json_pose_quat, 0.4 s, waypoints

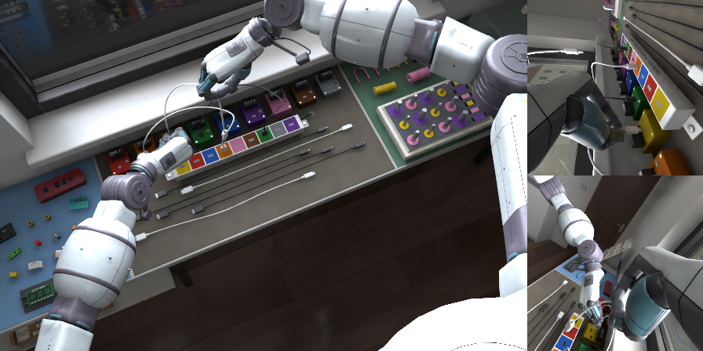R 738 23 291, -1 35 -94, -5 94 35, 0, tips 24 50 134, 28 65 136, 9 56 79. L 782 150 93, 79 -10 -61, 1 99 -15, 0, tips 22 -47 154, 25 -66 155, 9 -55 79. Base. Camera 148 151 1299, 34 -14 -93, -39 -92 0
{"right": {"position": [0.738, 0.023, 0.291], "rotation": [0.003, 0.028, -0.984, -0.176], "gripper": 0.000, "thumb": [0.024, 0.050, 0.134], "index": [0.028, 0.065, 0.136], "middle": [0.009, 0.056, 0.079]}, "left": {"position": [0.782, 0.150, 0.093], "rotation": [0.438, -0.028, 0.896, -0.068], "gripper": 0.000, "thumb": [0.022, -0.047, 0.154], "index": [0.025, -0.066, 0.155], "middle": [0.009, -0.055, 0.079]}, "base": [0.000, 0.000, 0.000]}

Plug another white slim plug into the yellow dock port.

{"right": {"thumb": [0.025, 0.061, 0.128], "index": [0.030, 0.055, 0.130]}, "left": {"thumb": [0.022, -0.056, 0.151], "index": [0.027, -0.056, 0.153]}}
